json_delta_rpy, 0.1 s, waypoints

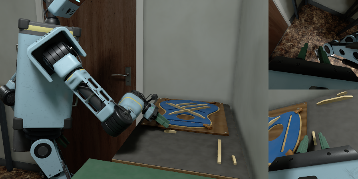R 509 -248 897, 66 -48 -58, -59 -81 0, 36. L 73 280 628, 56 -32 -76, -50 -87 -1, 36. Base. Camera -106 -1243 1360, 39 89 -24, 92 -40 0

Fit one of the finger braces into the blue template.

{"right": {"position": {"x": 12.5, "y": -8.6, "z": -22.2}}, "left": {"position": {"x": 0.1, "y": 0.4, "z": 0.2}}, "base": {"forward": 0.1, "left": 0.1, "turn_left": 0.0}}
